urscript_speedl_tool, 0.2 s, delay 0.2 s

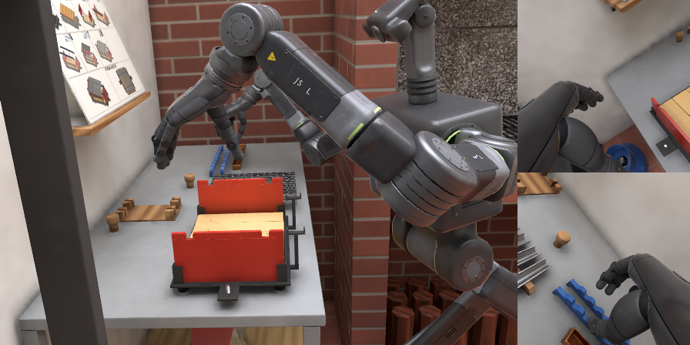R -115 408 1660, -15 99 6, -96 -13 -24, 38, tips 15 20 124, 24 74 126, 6 74 126, -10 40 66, -21 39 60. L -101 217 763, 5 98 19, 99 -3 -13, 96, tips 15 12 123, 21 -106 124, 4 -106 125, -13 -107 122, -28 -104 102. Base. Camera 1364, -1 31 95, 100 5 0

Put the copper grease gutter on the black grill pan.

speedl(in_tool([-0.232, -0.071, 0.128, 0.02, 0.09, 0.40]), a=5) # right
rq_move(153) # right
set_thumb([0.000, 0.000, 0.000]) # right
set_index([0.000, 0.000, 0.000]) # right
set_middle([0.000, 0.000, 0.000]) # right
set_ring([0.000, 0.000, 0.000]) # right
set_little([0.000, 0.000, 0.000]) # right
speedl(in_tool([0.000, 0.000, 0.000, 0.00, 0.00, 0.00]), a=5) # left
rq_move(0) # left
set_thumb([0.000, 0.000, 0.000]) # left
set_index([0.000, 0.000, 0.000]) # left
set_middle([0.000, 0.000, 0.000]) # left
set_ring([0.000, 0.000, 0.000]) # left
set_little([0.000, 0.000, 0.000]) # left
set_base([0.000, 0.000, 0.00])
